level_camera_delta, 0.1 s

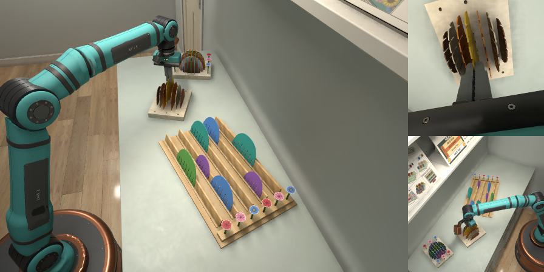R -145 639 995, 0 100 -1, -99 0 15, 1. Base. Camera 792, 1 71 70, 100 -2 0

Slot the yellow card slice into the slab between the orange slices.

R500518500500500500499 B500500500
